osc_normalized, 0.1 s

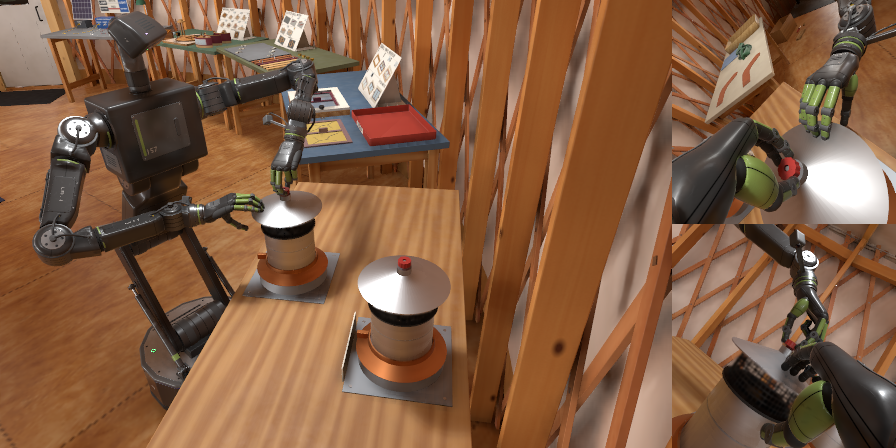R 404 69 236, 43 64 -63, 35 53 77, 73, tips 15 4 124, 21 91 125, 4 93 125, -12 90 122, -28 91 108. L 465 157 315, 1 0 -100, -34 94 -1, 21, tips 17 -31 124, 24 -67 125, 5 -66 124, -10 -43 56, -22 -42 51. Base. Camera 1429 -598 943, -60 60 -53, 72 69 -4

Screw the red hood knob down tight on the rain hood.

[0.000, 0.000, 0.000, 0.000, 0.000, 0.000, -0.45, 0.000, 0.000, 0.000, 0.000, 0.000, 0.000, 0.000, 0.000, 0.000, 0.000, 0.000, 0.000, 0.000, 0.000, 0.000, 0.004, 0.001, -0.003, 0.003, -0.003, -0.294, 0.87, 0.000, 0.000, 0.000, 0.000, 0.000, 0.000, 0.000, 0.000, 0.000, 0.000, 0.000, 0.000, 0.000, 0.000, 0.000, 0.000, 0.000, 0.000]
